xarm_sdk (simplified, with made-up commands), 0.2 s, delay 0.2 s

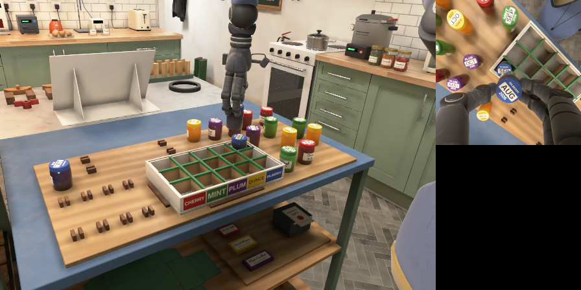R 324 -792 197, 1 -1 -100, 35 94 0, 40, tips 0 -32 176, 15 30 178, -15 30 178. Base. Camera 424 172 525, -5 -90 -43, -100 3 5
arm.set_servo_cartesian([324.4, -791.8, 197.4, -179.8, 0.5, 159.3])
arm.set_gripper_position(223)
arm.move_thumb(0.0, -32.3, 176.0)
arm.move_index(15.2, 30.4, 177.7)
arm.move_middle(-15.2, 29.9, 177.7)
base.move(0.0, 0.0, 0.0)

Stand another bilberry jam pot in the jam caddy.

arm.set_servo_cartesian([269.1, -747.9, 178.6, -180.3, 0.1, 166.4])
arm.set_gripper_position(141)
arm.move_thumb(0.0, -11.5, 169.2)
arm.move_index(15.2, 12.9, 172.9)
arm.move_middle(-15.2, 13.2, 172.9)
